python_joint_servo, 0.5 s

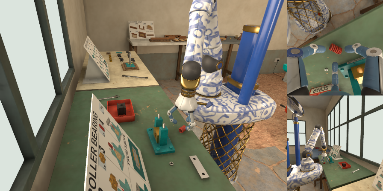R joints -13 20 33 134 -20 31 29, 296 221 37, 0 1 -100, 84 54 0, 54, tips 0 -35 136, 31 17 136, -30 17 136. Torso joints 532. Base. Camera 624 802 508, -21 -86 -46, -97 22 2
arm.servo_j([-0.227, 0.345, 0.571, 2.337, -0.349, 0.533, 0.503])
arm.gripper.move(0.054)
arm.move_thumb(0.000, -0.035, 0.136)
arm.move_index(0.031, 0.017, 0.136)
arm.move_middle(-0.030, 0.017, 0.136)
torso.move(0.532)
base.move(0.000, 0.000, 0.000)

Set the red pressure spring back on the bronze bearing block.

arm.servo_j([-0.260, 0.380, 0.538, 2.334, -0.383, 0.507, 0.543])
arm.gripper.move(0.049)
arm.move_thumb(0.000, -0.033, 0.135)
arm.move_index(0.028, 0.016, 0.134)
arm.move_middle(-0.028, 0.016, 0.134)
